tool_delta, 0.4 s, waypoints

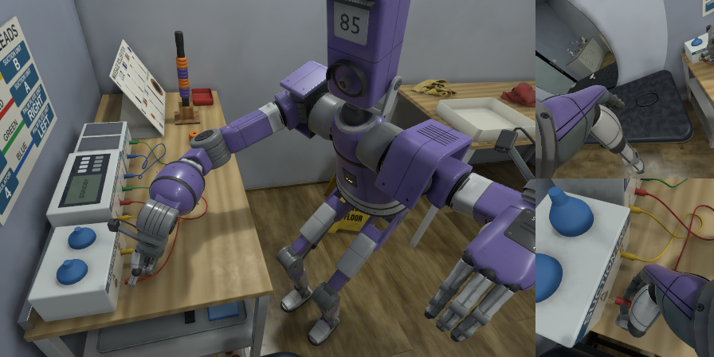R -273 711 413, -25 75 -61, -16 59 79, 2, tips 19 34 106, 19 57 108, 6 45 62, -11 44 56. L 281 352 218, 0 100 0, 78 0 62, 96, tips 15 12 123, 21 -106 124, 4 -106 125, -13 -107 122. Base. Camera 1517, 5 64 76, 100 -8 0

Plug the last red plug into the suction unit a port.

R508500503500500500498t501509496i501491495m500500500r500500500 L500500500
